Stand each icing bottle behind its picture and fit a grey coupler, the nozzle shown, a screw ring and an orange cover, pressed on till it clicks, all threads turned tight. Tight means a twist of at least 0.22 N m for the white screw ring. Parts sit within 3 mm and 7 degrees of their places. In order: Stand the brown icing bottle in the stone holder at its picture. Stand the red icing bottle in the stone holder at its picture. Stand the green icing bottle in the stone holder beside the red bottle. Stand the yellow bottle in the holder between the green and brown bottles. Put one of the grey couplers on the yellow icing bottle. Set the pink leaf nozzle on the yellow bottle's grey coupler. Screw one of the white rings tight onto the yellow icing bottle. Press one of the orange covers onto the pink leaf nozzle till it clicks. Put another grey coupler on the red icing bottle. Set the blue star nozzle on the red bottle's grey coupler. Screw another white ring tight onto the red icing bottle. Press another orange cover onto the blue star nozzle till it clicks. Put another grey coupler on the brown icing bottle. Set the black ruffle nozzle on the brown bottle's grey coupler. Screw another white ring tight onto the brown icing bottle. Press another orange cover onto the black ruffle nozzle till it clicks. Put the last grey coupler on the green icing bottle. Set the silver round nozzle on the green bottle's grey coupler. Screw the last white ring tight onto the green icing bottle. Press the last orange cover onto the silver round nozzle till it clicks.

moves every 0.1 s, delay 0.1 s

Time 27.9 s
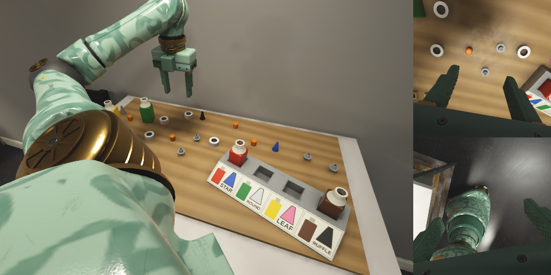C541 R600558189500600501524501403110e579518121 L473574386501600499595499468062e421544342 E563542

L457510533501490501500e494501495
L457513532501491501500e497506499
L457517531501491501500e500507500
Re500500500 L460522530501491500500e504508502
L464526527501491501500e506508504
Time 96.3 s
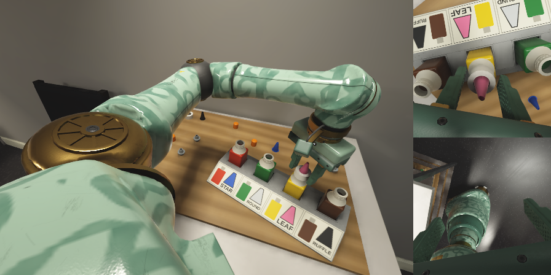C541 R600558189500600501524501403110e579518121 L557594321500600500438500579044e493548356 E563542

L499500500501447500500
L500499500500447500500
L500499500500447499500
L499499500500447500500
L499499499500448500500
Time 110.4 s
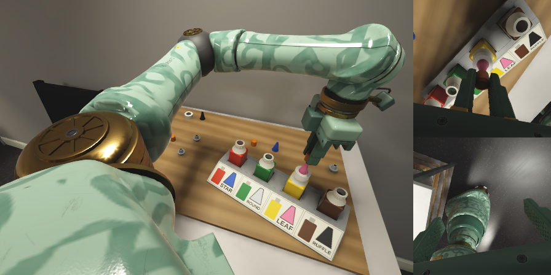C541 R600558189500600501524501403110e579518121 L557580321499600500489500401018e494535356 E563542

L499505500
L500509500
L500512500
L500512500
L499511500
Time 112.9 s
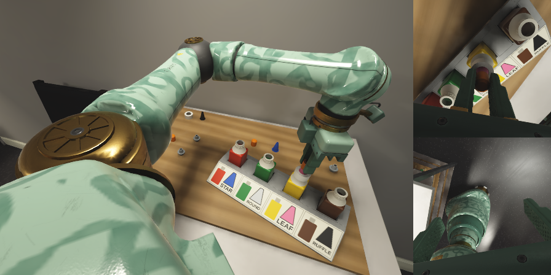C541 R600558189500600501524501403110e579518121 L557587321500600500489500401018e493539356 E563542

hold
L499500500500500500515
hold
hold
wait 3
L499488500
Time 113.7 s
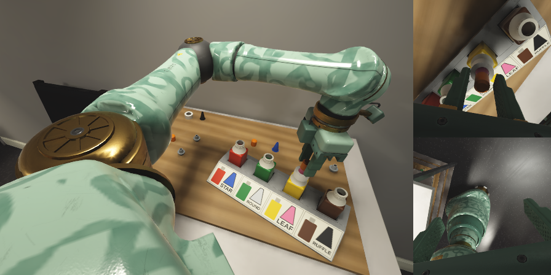C541 R600558189500600501524501403110e579518121 L557588321500600500489500401033e493539356 E563542

L496477503500499500500
L483477514500495500500
L469484526500490500500
L461493533500485500500
L459500535500481501500
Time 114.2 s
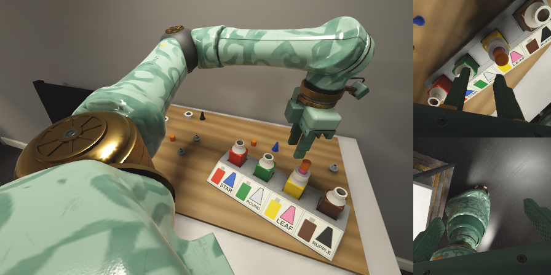C541 R600558189500600501524501403110e579518121 L546579331501600500503500400033e479534359 E563542

L460505535500480501500
L460508534500480500500
L460511534500479500500
L460512534501479501500
L461514534501479501500
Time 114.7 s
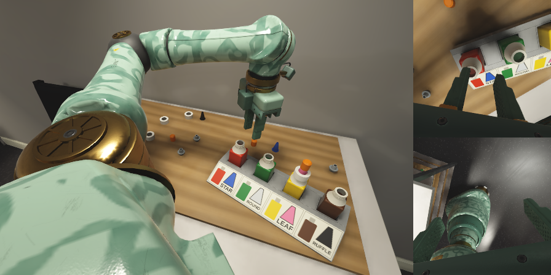C541 R600558189500600501524501403110e579518121 L525583350501600500540500408033e453537358 E563542

L461515533500479501500
L462516533500480500500
L462518533500480500500
L463521531500480500500
L464523530501479501500e476503488
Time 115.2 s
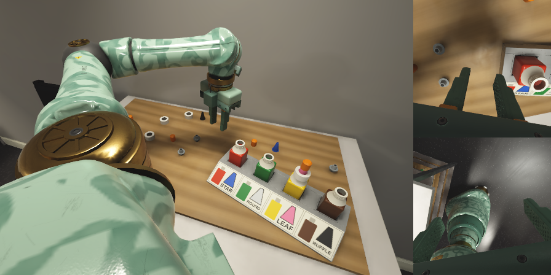C541 R600558189500600501524501403110e579518121 L504593368501600499572499430033e434539351 E563542

L466527529501479501500e481505490
L470530526501480500500
L479530518500484500500
L488525510500488500500
L495514504501493500500
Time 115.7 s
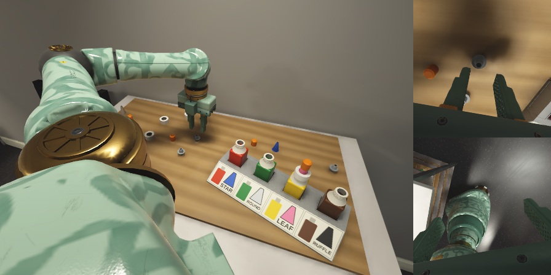C541 R600558189500600501524501403110e579518121 L491608380500600499590500457033e428540347 E563542

hold
L500500499
hold
hold
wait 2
L501499499
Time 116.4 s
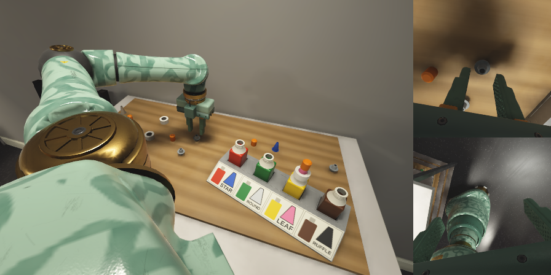C541 R600558189500600501524501403110e579518121 L491609380500600500591500459033e427540347 E563542

hold
hold
hold
L499508501
L499515502
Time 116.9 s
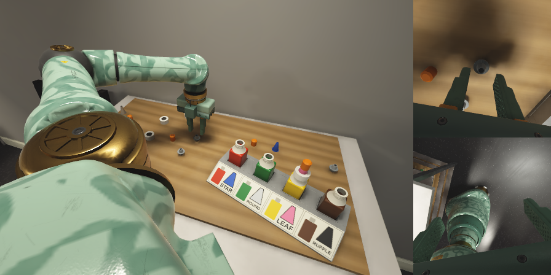C541 R600558189500600501524501403110e579518121 L491610380500600500591500459033e428540347 E563542

L499516501
L500512500
L500507500
hold
hold
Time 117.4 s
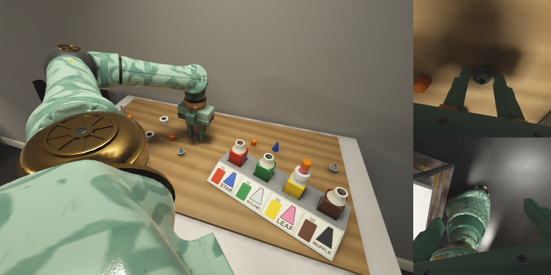C541 R600558189500600501524501403110e579518121 L491616380500600500591500459033e429540348 E563542

hold
L500499500500500500476
hold
hold
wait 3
L502489497
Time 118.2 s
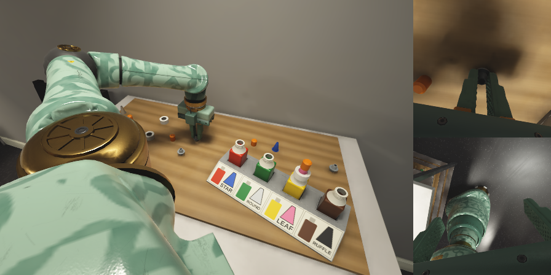C541 R600558189500600501524501403110e579518121 L491616380500600500591500459014e429540348 E563542

L505477494
L514469486
L524465477
L529466471
L531468469
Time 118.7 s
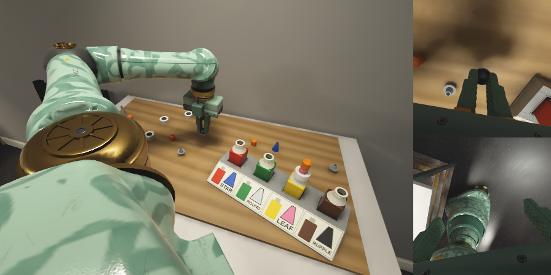C541 R600558189500600501524501403110e579518121 L500600371500600500591500459014e431539349 E563542

L533470468
L534472467
L535475466
L534479467
L527490473
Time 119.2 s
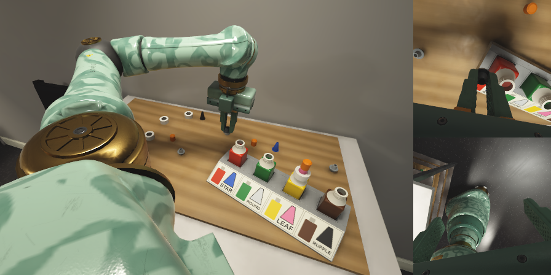C541 R600558189500600501524501403110e579517121 L518586353500600500591500459014e446539356 E563542

L519500481e520498507
L510503490e510497503
L503501497500500499500
hold
hold
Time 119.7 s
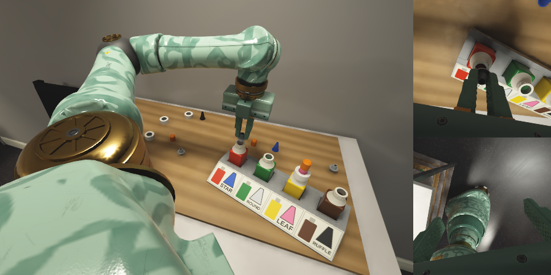C541 R600558189500600501524501403110e579518121 L523586348500600500591500459014e451538357 E563542

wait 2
L499503501
L498507501
L498509501
L499509500
L500507500
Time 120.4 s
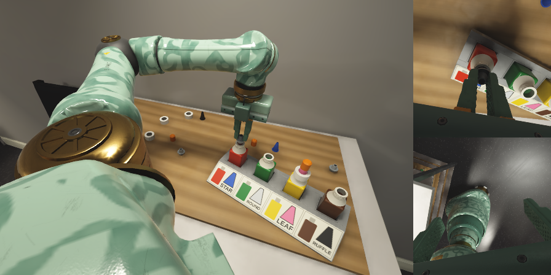C541 R600558189500600501524501403110e579518121 L523589349500600500591500459014e451539357 E563542

L500505500
L500503500
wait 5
L499500500
hold
hold
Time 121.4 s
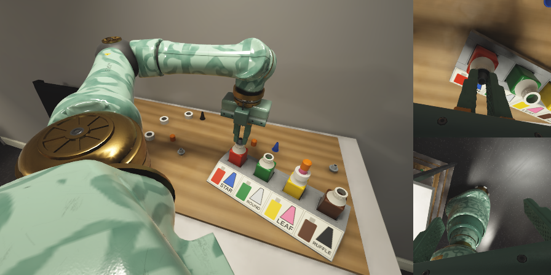C541 R600558189500600501524501403110e579518121 L523592349500600500591500459014e450539357 E563542

L499500500500500500515
hold
L499499500
hold
hold
hold
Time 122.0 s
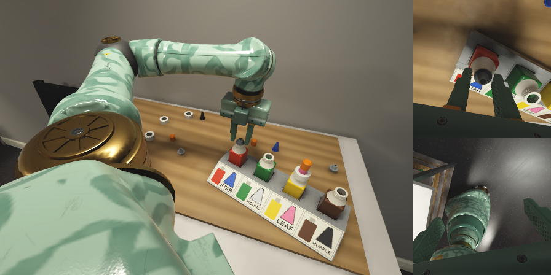C541 R600558189500600501524501403110e579518121 L523591349500600500591500459029e450539357 E563542

L502490500500500500507
L506483503
L520489510
L534500518
L540512521
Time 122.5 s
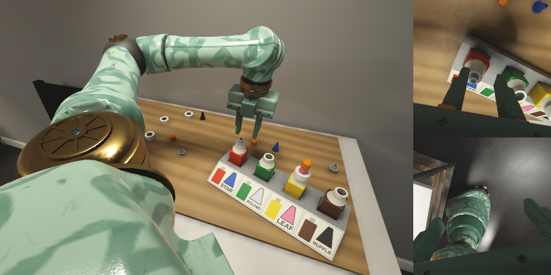C541 R600558189500600501524501403110e579518121 L531588353500600500591500459036e459538359 E563542

L539520521
L537524520
L537526520
L536529519
L533530518e534510496
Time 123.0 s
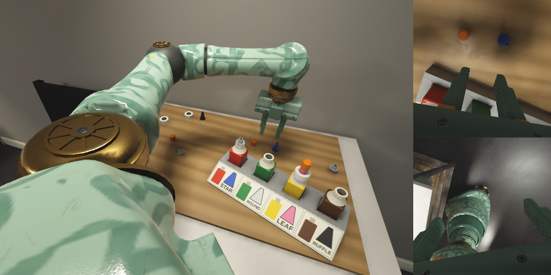C541 R600558189500600501524501403110e579518121 L551601364500600499591500459036e479544359 E563542

L524526513
L515520509
L507511504
hold
hold
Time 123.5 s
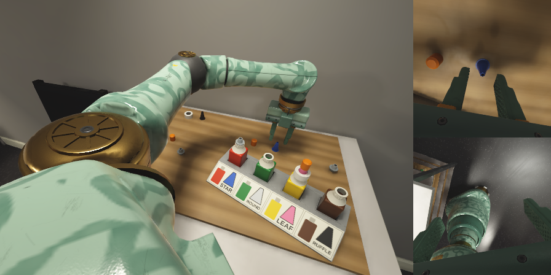C541 R600558189500600501524501403110e579517121 L559609367500600500591500459036e487547358 E563542

hold
L500512500
L500524500
L500523500
L499514500
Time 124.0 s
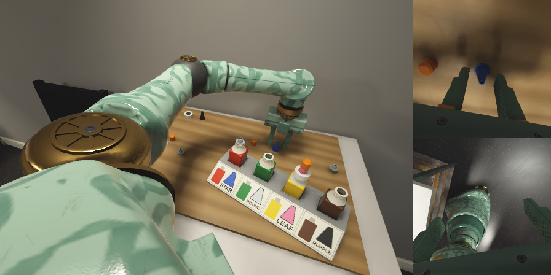C541 R600558189500600501524501403110e579517121 L559616367500600500591500459036e488550357 E563542

L499507500
hold
hold
hold
L499499500500500500477
hold
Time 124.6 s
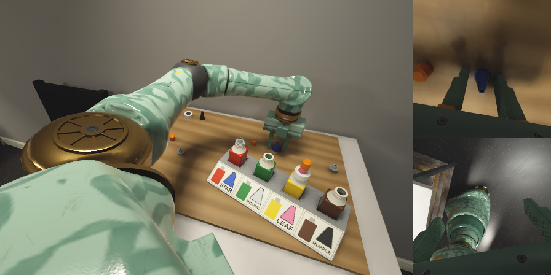C541 R600558189500600501524501403110e579517121 L559618368500600500591500459035e488551357 E563542

hold
hold
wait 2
L498488499
L495475497
L486463492
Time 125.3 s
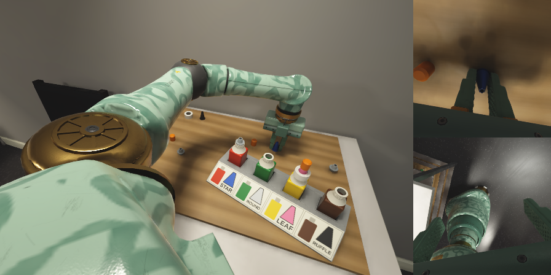C541 R600558189500600501524501403110e579517121 L558615367500600500591500459018e486548358 E563542

L477457487
L470457484
L465460481
L462464479
L460467479
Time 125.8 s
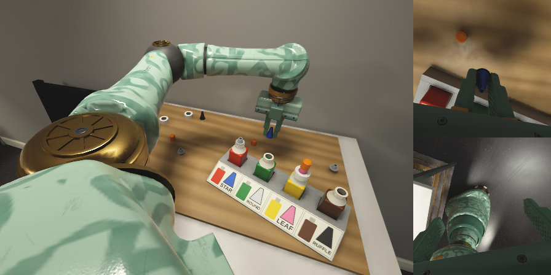C541 R600558189500600501524501403110e579517121 L544593360501600501591499459018e468539360 E563542

L458472477
L457478477
L466493482
L478507488
L489509494
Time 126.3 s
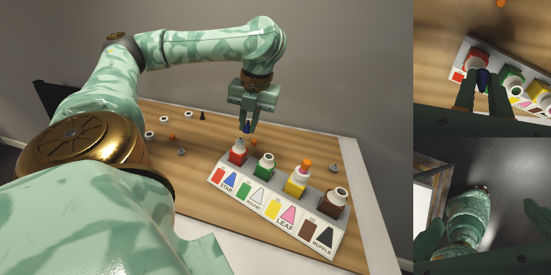C541 R600558189500600501524501403110e579518121 L525584349501600500591499459018e452538358 E563542

hold
hold
hold
L500504499
L501508499
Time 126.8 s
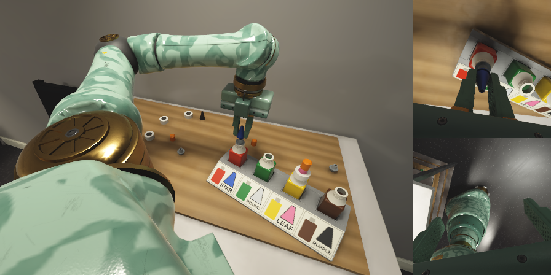C541 R600558189500600501524501403110e579517121 L523586348500600500591500459018e451538357 E563542

L501509499
L500509500
L499508500
L499506500
hold
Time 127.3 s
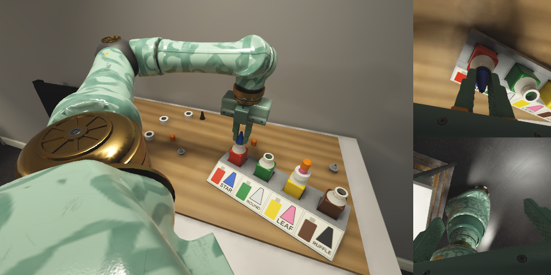C541 R600558189500600501524501403110e579517121 L523591348500600500591500459017e451539357 E563542

hold
L500500500500500500514
L500499500
hold
hold
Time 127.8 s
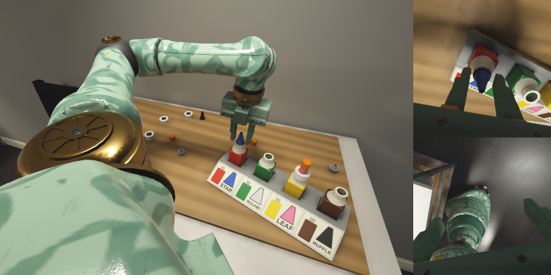C541 R600558189500600501524501403110e579517121 L523591348500600500591500459031e451539357 E563542

hold
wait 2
L500487500500500500519
L498474502
L488466509500497500500
L477466519500494500500
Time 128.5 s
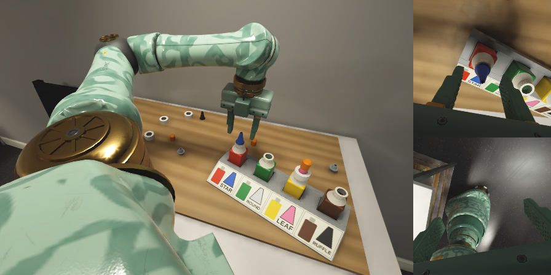C541 R600558189500600501524501403110e579517121 L521581350500600500592500460050e449537357 E563542

L467478529500492500500
L461492535500490501500
L459502536500488501500
L459508536500488500500
L459512536500488500500e472507485
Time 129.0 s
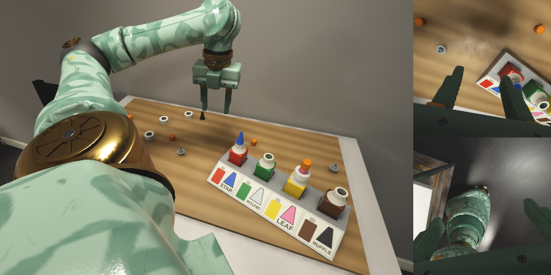C541 R600558189500600501524501403110e579518121 L501577368501600499598499478050e432539350 E563542

L459515536501489501500e477508487
L460517535501489501500e481508488
L460519534500488500500
L461521534500488500500
L462522534501489501500
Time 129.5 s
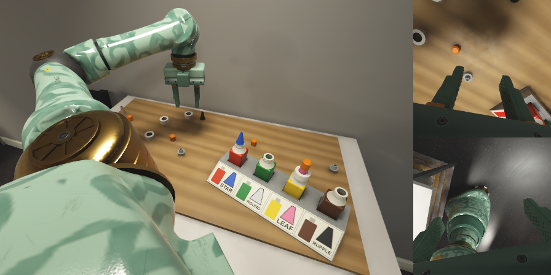C541 R600558189500600501524501403110e579518121 L480587387501600499600499500050e423542343 E563542

L463525533501489501500e494506496
L463527532501488500500e496508498
L465529531501488500500e500506500
Re500501499 L468531529501489501500e504504503
L476530521501491501500e505502503
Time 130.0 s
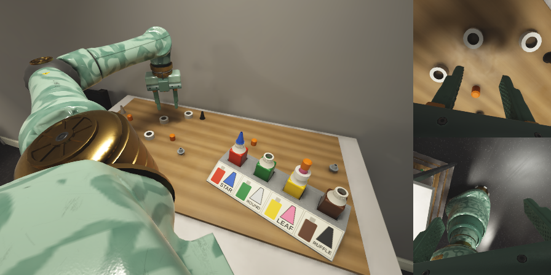C541 R600558189500600501524501403110e579518121 L461601404500600499598500521050e422545343 E563542

L485525513501493500500e504503502
L493514506e503502503
L499504503
hold
hold
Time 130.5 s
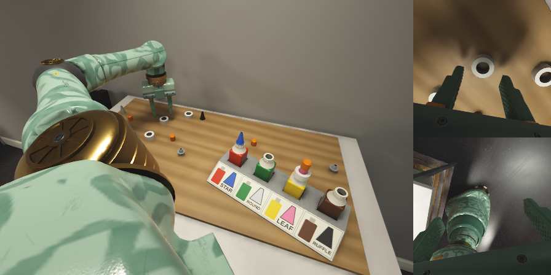C541 R600558189500600501524501403110e579518121 L457609408500600500596500527050e423546344 E563542

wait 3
L501500499
hold
L500500500
hold
hold
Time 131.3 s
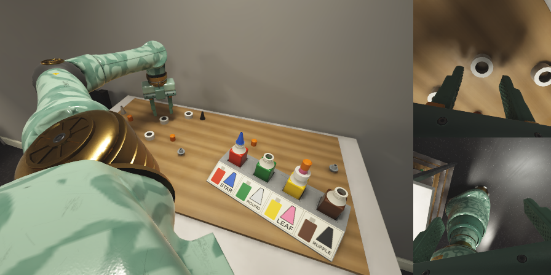C541 R600558189500600501524501403110e579518121 L457609408500600500596500527050e423545344 E563542

L499513501
L498524501
L498522501
L499515500
L499507500
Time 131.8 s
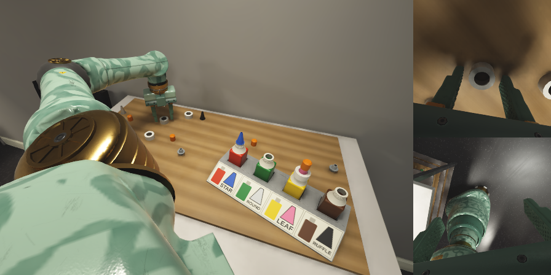C541 R600558189500600501524501403110e579518121 L457618408500600500596500527050e425546345 E563542

hold
L500500500
hold
L500499500500500500476
hold
hold
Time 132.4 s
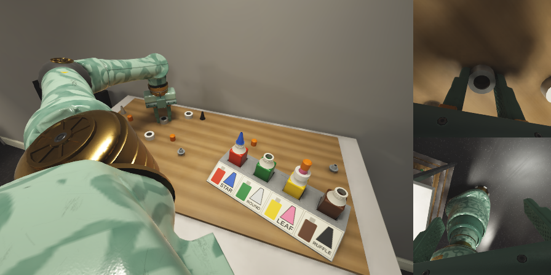C541 R600558189500600501524501403110e579518121 L457618408500600500596500527034e425546345 E563542

hold
hold
L500500499
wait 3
L502489498
L506478495
L515471486e492501494
L525469477500499500500e492500495
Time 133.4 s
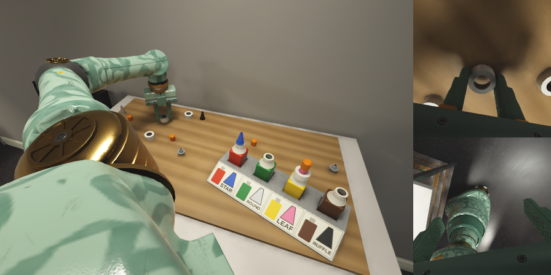C541 R600558189500600501524501403110e579518121 L459612406500600500596500527034e423545343 E563542

L531470473e494498496
L533474470499499500500e497497499
L534476469499499500500
L535477468499499500500
L537479467499499500500
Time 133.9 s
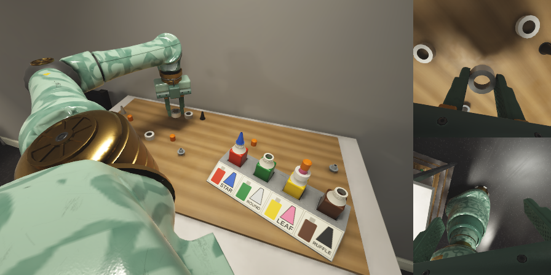C541 R600558189500600501524501403110e579518121 L476598391500600501596500529034e422543342 E563542

L537480467499499500500
L537481467499499500500e513496510
L537481467500499500500e516498511
L537482467500499500500
L537483466499498499500
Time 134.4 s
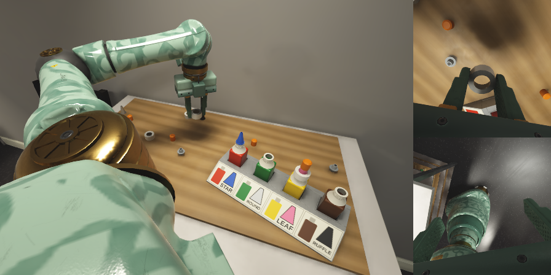C541 R600558189500600501524501403110e579518121 L495587373500600501595500531034e429540348 E563542

L538485466
L537486466
L538488466500499500500
L536491467
L529497473
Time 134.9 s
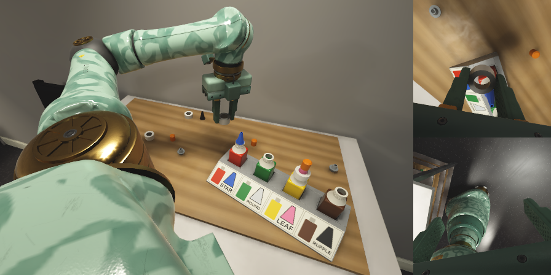C541 R600558189500600501524501403110e579518121 L516580355500600501594500533034e446537356 E563542

L520502482499499500500
L510503491
hold
L500500500500500499500
L499500500
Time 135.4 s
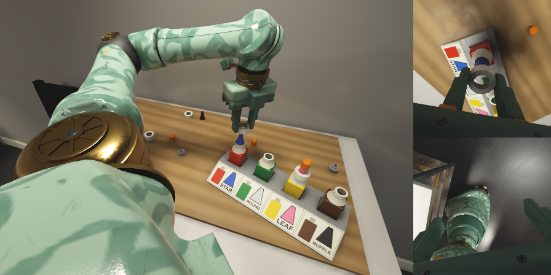C541 R600558189500600501524501403110e579518121 L523580348500600500594501534034e452537357 E563542

hold
hold
L499503500
L499508500
L499516500
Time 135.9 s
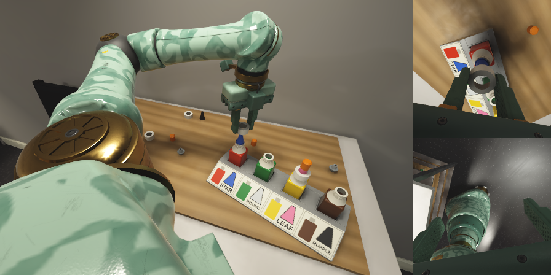C541 R600558189500600501524501403110e579518121 L523582348500600500594500534034e451537357 E563542

L499522500
L500519500
L500513500
L500509500
L499507500
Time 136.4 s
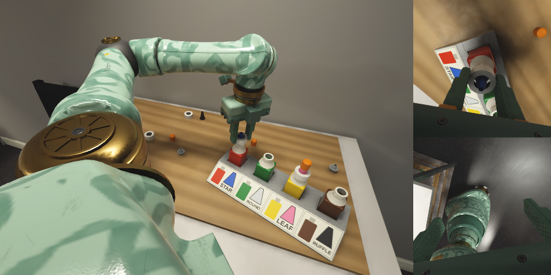C541 R600558189500600501524501403110e579518121 L523591348500600500594500534034e451539357 E563542

L499504500
hold
hold
L500502500500523500500
L500502500500545500500
L500502500500554500500e500497501
